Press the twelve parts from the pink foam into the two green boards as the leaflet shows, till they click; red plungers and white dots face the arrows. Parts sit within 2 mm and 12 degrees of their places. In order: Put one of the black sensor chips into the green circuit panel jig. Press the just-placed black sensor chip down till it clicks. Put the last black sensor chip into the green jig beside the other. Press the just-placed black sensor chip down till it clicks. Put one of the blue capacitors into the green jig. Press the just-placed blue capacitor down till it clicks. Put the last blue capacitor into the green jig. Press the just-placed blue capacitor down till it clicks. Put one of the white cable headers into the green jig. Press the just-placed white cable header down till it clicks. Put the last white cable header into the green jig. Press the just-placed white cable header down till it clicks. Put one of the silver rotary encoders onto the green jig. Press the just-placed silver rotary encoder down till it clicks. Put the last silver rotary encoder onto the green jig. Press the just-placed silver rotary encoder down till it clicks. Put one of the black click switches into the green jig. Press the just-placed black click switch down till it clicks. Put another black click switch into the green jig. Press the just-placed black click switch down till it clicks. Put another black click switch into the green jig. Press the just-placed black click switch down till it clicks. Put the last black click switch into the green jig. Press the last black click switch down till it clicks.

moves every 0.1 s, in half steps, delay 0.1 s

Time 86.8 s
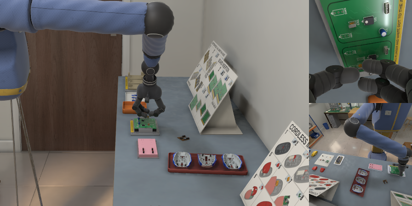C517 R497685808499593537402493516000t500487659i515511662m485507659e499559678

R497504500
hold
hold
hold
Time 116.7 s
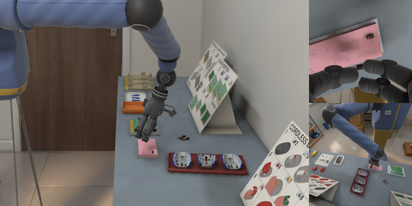C517 R493682726470595499465488407003t500485659i515513661m485508659e489546636

R514492624501576490500e511534529
R516496631501582493500
R517496635504584496500
R516498634508582500500
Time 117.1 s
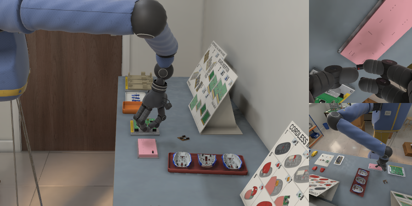C517 R497681754479597513419490442003t500485659i515513661m485508659e492553644

R513502625510578501500
R512506611511570502500e507556534
R511512594510558504500e504548528
R509518568509542502500
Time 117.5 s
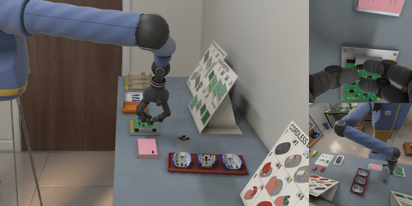C517 R500682780489595528401490493003t500485659i515513661m485508659e495565653

R505522539507524501500
R501518517506512500500
R497514506
R497508503
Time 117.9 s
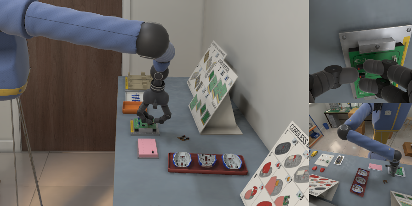C517 R501687788492594533401488509003t500485659i515513661m485508659e495572657

R499502501
hold
hold
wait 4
R496500502
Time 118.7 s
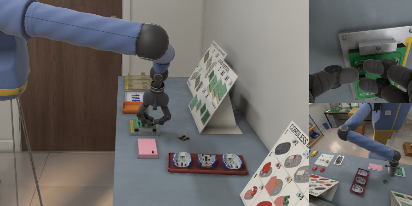C517 R502688788492594533401489509003t500485659i515513661m485508659e495573657

R496502502
R499504501
R499504501
R497504500
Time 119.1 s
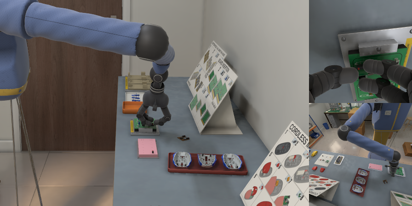C517 R501689788492594533401489509003t500485659i515513661m485508659e495574657

R497504500
hold
hold
hold
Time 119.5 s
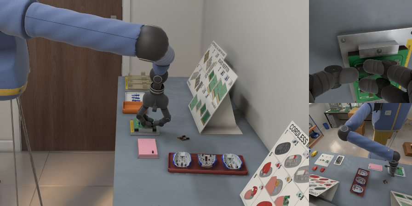C517 R501689788492594533401489509003t500485659i515513661m485508659e495575657

hold
hold
R499498501500498500500t500502499i500497499
R499498501500496500500t500499500i500499500
R499496501500498500500t500498500i500502500m500502500
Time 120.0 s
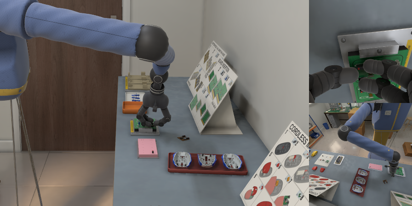C517 R501689788492594533401489508003t500485659i515513661m485508659e495574657

R499494501500504500500t500497500i500503500m500503500
R500490503499504499500t500496500i500505500m500505500
R502488504496502496500t500498500i500503500m500507501
R507490510493502490500
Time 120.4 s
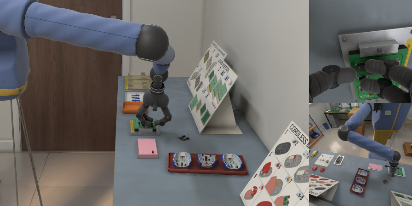C517 R502688788493594533401489509010t500482659i515517661m485512659e495574657

R515494514489502485500
R515498511489502485500i500499499
R509502508493502490500
R500510506496500496500
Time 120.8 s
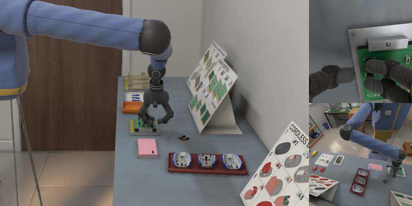C517 R505688789502596527401499512012t500482659i515517660m485516660e497571663

R494516503
R494520503i500501502
R494520503
R497516503i500504506
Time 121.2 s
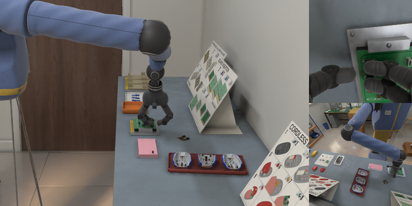C517 R504690790503597525401500511011t500482659i515514655m485516660e497571666

Ri500505507e500504500
Ri500506509
Ri500507510
Ri500508511
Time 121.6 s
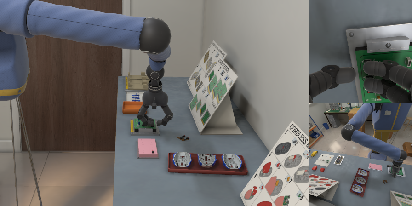C517 R504690790502597525401499511010t500482659i515513655m485516660e497570667

Ri500509511
R500514503i500510511
R503504500i500511512
R506492500503500497500i500511512
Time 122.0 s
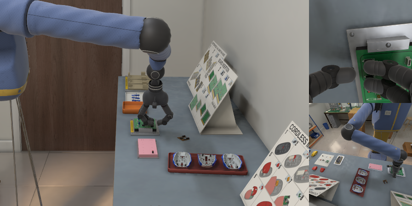C517 R505689790502597524401499511011t500482659i515514657m485516660e497570667

R503482500i500511510
R498474496501496499500
R495470476498486496500
R492470452494472492500i500498496
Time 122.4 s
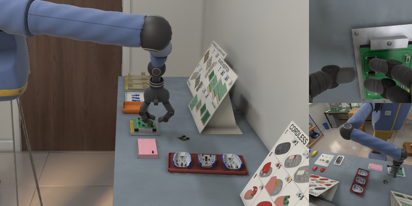C517 R506685789503597525400500509016t500482659i515524668m485516660e497568666

R490478423490456491500i500493493
R490486401487444491500i500493493e492452447
R489492384484434491500
R489496373483426489500i500498498
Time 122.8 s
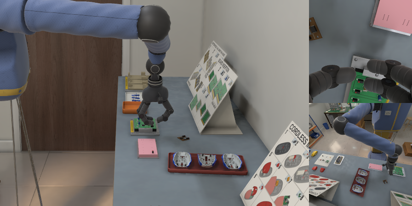C517 R504681770502598518404507473013t500482659i515518661m485516660e496559656

R487498366480422492500
R487498363480422495500e478454442
R489500370481424497500e476456446
R490502380482430499500
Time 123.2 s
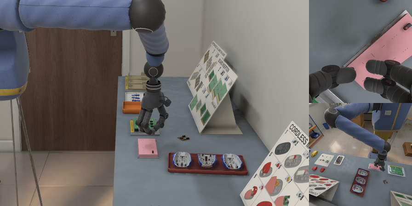C517 R502681740502600506436505423012t500482659i515517660m485516660e491548640

R490512399485442502500
R492522420487452502500
R493530448490468502500
R497530473494484500500
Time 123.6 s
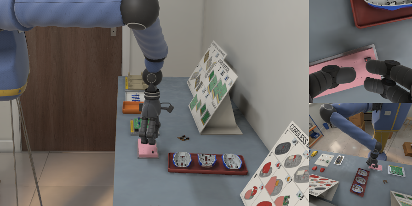C517 R500685719501600497473497404012t500482659i515517660m485516660e486544630

R498524490497494500500
R499516499
hold
R496500502
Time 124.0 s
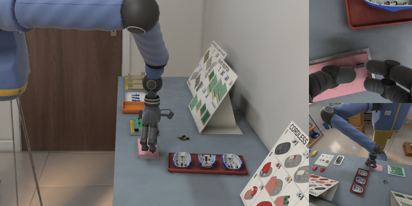C517 R500690716500600495477495403012t500482659i515517660m485516660e486547630

hold
R499498501
Re502494504
hold
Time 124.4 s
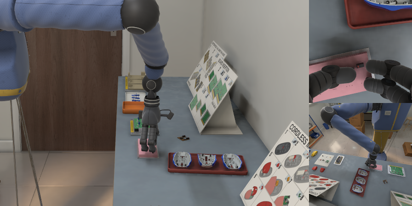C517 R500690716500600495477495403012t500482659i515517660m485516660e486547630

hold
hold
R497502500
R497508503
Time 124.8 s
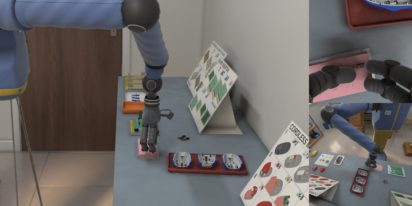C517 R500690716500600495477495403012t500482659i515517660m485516660e487546630

R497508503
hold
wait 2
R499498501
hold
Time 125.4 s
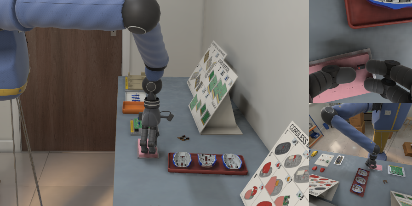C517 R500692716500600495477495403012t500482659i515517660m485516660e487547631

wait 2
Rt500505500i500495500m500495500
hold
Ri500495500m500495500
Rt500504500i500495500m500495500
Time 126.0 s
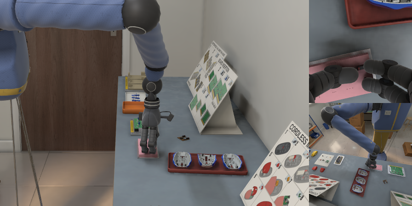C517 R500692717500600495477495403005t500486659i515514660m485512660e487547631

Rt500499500i500500499m500495500
Rt500500498i500498498m500500499
Rt500502497i500496497m500500498
Rt500503498
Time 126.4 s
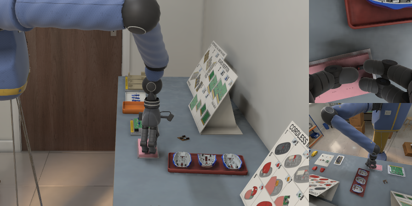C517 R500692716500600495477495403003t500485658i515513660m485509660e487547631

R497494500m500499500
R497490500
R497478503
R497464506
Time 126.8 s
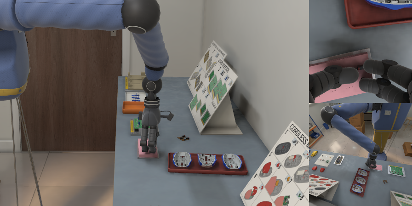C517 R500691716500600495477495403003t500486658i515514660m485508659e487547630

R498458523500510500500
R499460551500522500500
R500468586500538500500
R498480620500552500500e537510593
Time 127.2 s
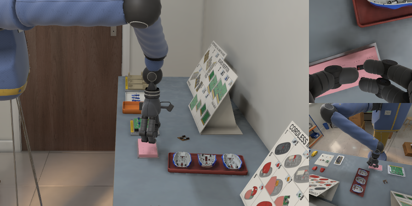C517 R500683724500600496466496406003t500486658i515514660m485508659e488543633

R501488647500564500500e542518623
R499494667500574500500e540532637
R497496679501580499500e532544649
R497498684501582499500e524544652
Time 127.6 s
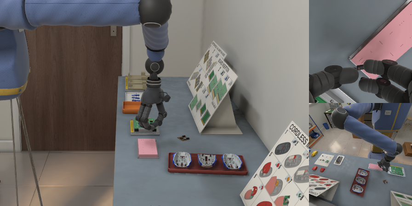C517 R500681757498600496424496435003t500486658i515514660m485508659e496547659

R499496678500580500500e515540649
R497500669500576500500
R497508649500568500500e496528632
R498514623501556499500
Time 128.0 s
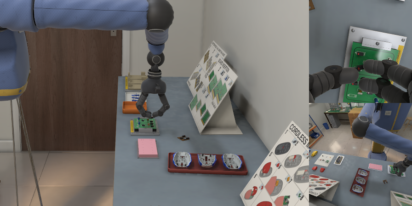C517 R500682796495600498401495489003t500486658i515514660m485508659e500556693

R501518591501540499500e489516583
R499524551501524499500e492516550
R501520523503512497500
R500518506
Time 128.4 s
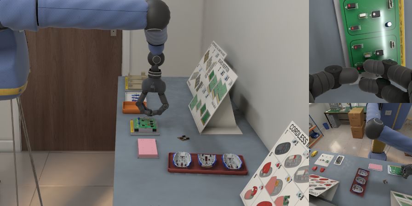C517 R500686813494600498401495516003t500486658i515514660m485508659e497559713

R500508500501500499500
hold
hold
hold
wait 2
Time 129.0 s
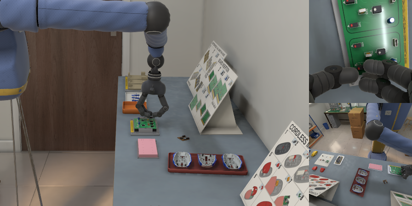C517 R500688813495600499401495517003t500486658i515514660m485508659e497561714

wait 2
R497500500
R497502500
R497502500
R499504501
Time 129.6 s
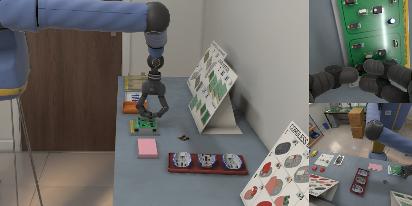C517 R500689813495600499401495517003t500486658i515514660m485508659e497562713

R499504501
R499504501
hold
hold
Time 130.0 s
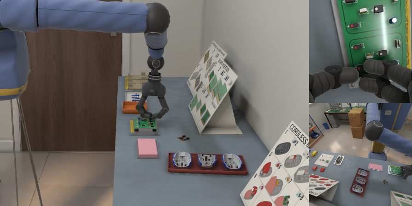C517 R500690813495600499401495517003t500486658i515514660m485508659e497562714

hold
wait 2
R497498500500496500500t500501500i500497499
R497496500500494500500t500499500i500499500
R497496500500500500500t500498500i500502500m500502500
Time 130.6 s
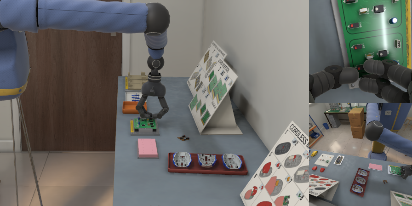C517 R500690813495600499401495515003t500486658i515514660m485508659e497562714

R499494501500504500500t500497500i500503500m500503500
R500492503501504499500t500497500i500505500m500504500
R503490503506502497500i500502500m500506500
R510490504512500492500m500505501
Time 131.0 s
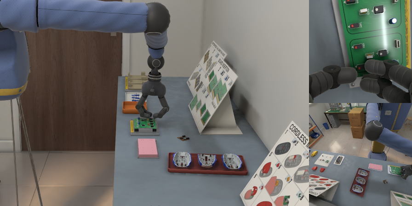C517 R500689813495600500401495516008t500483658i515516661m485511659e497562713

R516492506518500489500m500504501
R514496505518500492500
R507502504514500494500
R500510506
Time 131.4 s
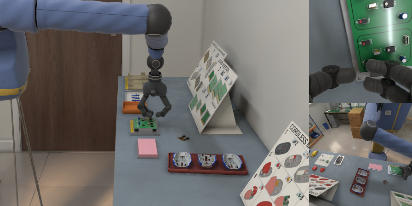C517 R504688814501599511401499516012t500482658i515517661m485516660e499563704

R495516506m500501500
R493518505
R494520503
R497518503i500504505
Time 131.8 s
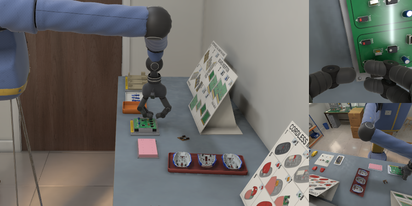C517 R503690814502599513401500516011t500482658i515514656m485516660e499565702

Ri500505507
Ri500506508
Ri500507509
R501510501t500495500i500513510m500505500
R506500500t500487500i500525510m500513500
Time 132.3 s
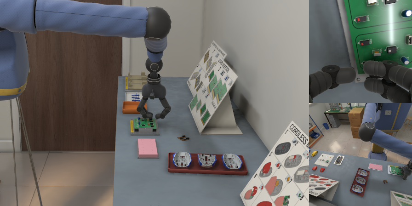C517 R503690815502599513401500516010t500482658i515513655m485517660e499565703

R506490500t500487501i500529510m500513500
R494478495504500496500t500491500i500529508e502486483
R480464487504500493500i500523505e505474474
R471444476505500488500t500499500i500502499
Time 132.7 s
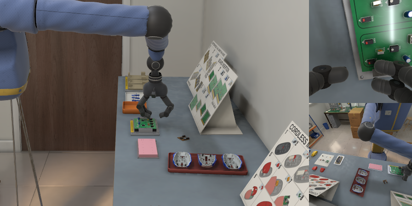C517 R504688814503599514401501516041t500469659i515536664m485529660e499563701

R460428466507500487500i500490496
R454416458508502483500i500487496
R448426453508502483500i500491497
R447438454508500483500
